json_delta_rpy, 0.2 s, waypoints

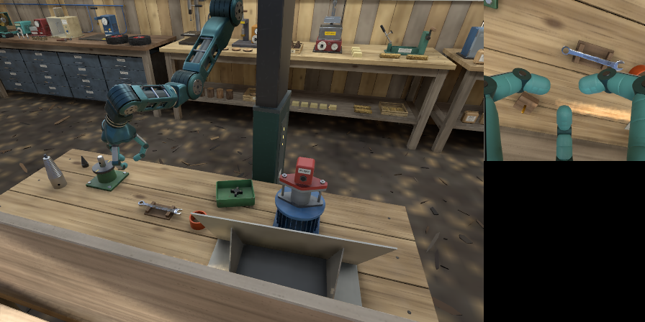R 230 515 197, 0 -2 -100, -98 18 0, 36, tips 0 -26 136, 23 13 137, -22 13 136. Base. Camera -368 1066 692, 29 -78 -56, -94 -34 -1

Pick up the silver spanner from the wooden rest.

{"arm": {"position": {"x": 0.0, "y": 0.2, "z": -19.1}, "thumb": {"thumb_x": 0.0, "thumb_y": -0.5, "thumb_z": 0.6}, "index": {"index_x": 0.1, "index_y": 0.0, "index_z": -0.1}, "middle": {"middle_x": 0.0, "middle_y": 0.2, "middle_z": -0.1}}, "base": {"forward": -0.3, "left": 0.0, "turn_left": 0.0}}
